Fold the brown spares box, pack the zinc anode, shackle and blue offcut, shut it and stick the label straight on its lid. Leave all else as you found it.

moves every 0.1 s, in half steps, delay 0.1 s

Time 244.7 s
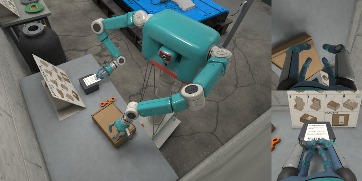C553 R433753473421530447478567571000t500493622i509500624m500506624r493500623e438683531 L478731350459589481472467410046t500530623i530500623m500470623r470500623e567655364

R502474500
R504470500t500504498i489501494m500486492r511500493
R504466502i489501494
R504460504i489501494
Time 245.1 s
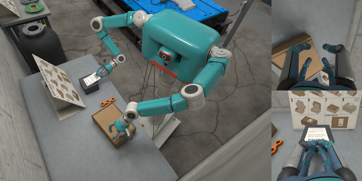C553 R433748472421531447479567571000t500493622i507500623m500506624r493500623e437679533 L478731350459589481472467410046t500530623i530500623m500470623r470500623e567655364

R511454509i488501493
R519450514e497472512
R523450516
R521456514
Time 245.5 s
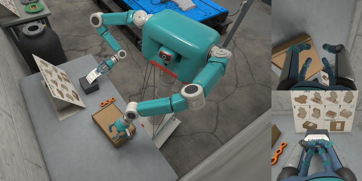C553 R436738474421531447479568571000t500493622i507500623m500506624r493500623e436673536 L478731350459589481472467410046t500530623i530500623m500470623r470500623e567655364

R513474509
Ri489501493
Ri489501493
Ri489501494
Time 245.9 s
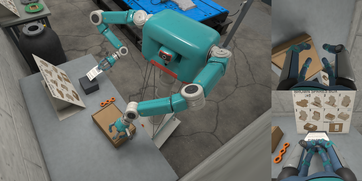C553 R438734476421531447479567571000t500493622i507500623m500506624r493500623e436670538 L478731350459589481472467410046t500530623i530500623m500470623r470500623e567655364

Ri489501494
Ri489501494
Ri488501494m499486492
R502498500i488502493
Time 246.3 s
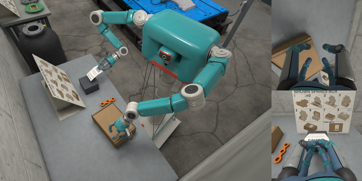C553 R438734476421531447479567571000t500493622i508500623m500506624r493500623e436670538 L478731350459589481472467410046t500530623i530500623m500470623r470500623e567655364

Ri488502493
Ri489502493m499486491
Ri489502493m499486491
Ri489502493m499486491
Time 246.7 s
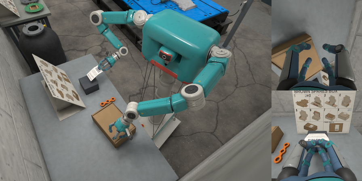C553 R438734476421531447479567571000t500493622i507500623m500506623r493500623e436671538 L478731350459589481472467410046t500530623i530500623m500470623r470500623e567655364

R508494485502498500500i489502494m499486492
R516490455502498498500i489502494m499486492
R525486430502498498500i489502494m499486492
R533482413502496496500i489502494m499486492
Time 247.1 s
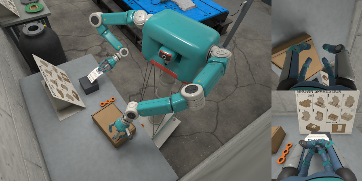C553 R440733469422532446479567571000t500493622i508500623m500506623r493500623e436672535 L478731350459589481472467410046t500530623i530500623m500470623r470500623e567655364

R533480407502496496500i489502494m499485492
R535482407504496496500i489502494m499485492e499516409
R535482407504494496500i489502493m499485491
R534482403502494496500i489502494m499485491
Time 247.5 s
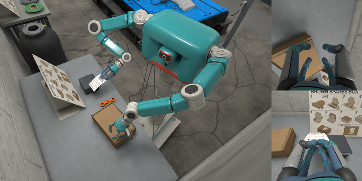C553 R448729448425536445478566572000t500493622i508500623m500506624r493500623e435677517 L478731350459589481472467410046t500530623i530500623m500470623r470500623e567655364

R533486405502496496500i489502494m499485491
R535490407502496496500i489502494m499485491
R535494405504496496500i489502494m499485491
R535498405505496494500i489503494m499485491
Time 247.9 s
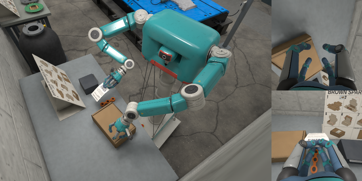C553 R455727427428539443478565573000t500493622i508500623m500506624r493500623e438680498 L478731350459589481472467410046t500530623i530500623m500470623r470500623e567655364

R535502405503494494500i489503494m499485491
R535504407502494496500i489503494m499485491
R535504405502496496500i488503493m498484490r512500493
R535504405502496496500t500506496i486503492m498483488r514500491
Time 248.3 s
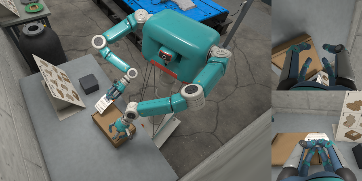C553 R463728405431544442478563574000t500493622i508500623m500506624r493500623e445682481 L478731350459589481472467410046t500530623i530500623m500470623r470500623e567655364

R533504413502494496500t500507496i485503491m498481487r515500490
R529502425502496496500i484503491m498480487r516500490
R521500446i485503491m498480487
R510498477500498498500t500505497i487503492m498483489r513500492
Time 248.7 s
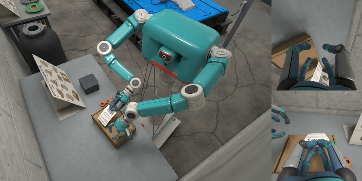C553 R470730386433547442478562575000t500493622i507500623m500506623r493500623e457683466 L478731350459589481472467410046t500530623i530500623m500470623r470500623e567655364

Rt500504498i489503494m498484490r512500493
Ri490503494m498485491r511500494
Ri490503494m498485490
Ri490503494m498485490
